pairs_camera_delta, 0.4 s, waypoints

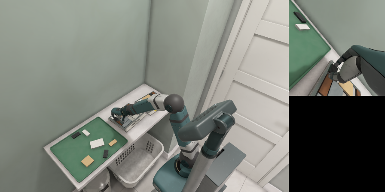R -208 164 1379, -15 62 77, -80 -53 27, 12, tips 15 28 125, 15 66 126, 6 44 68. Base. Camera 1109, 7 -75 -65

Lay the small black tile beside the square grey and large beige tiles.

position x=+63 y=-32 z=+64 rotation rx=+0.4 ry=+6.5 rz=+7.4 grip=-12 thumb thumb_x=+0 thumb_y=+5 thumb_z=-1 index index_x=+1 index_y=-5 index_z=-1 middle middle_x=+0 middle_y=+0 middle_z=+0 | base forward=+0 left=+0 turn_left=+0.0
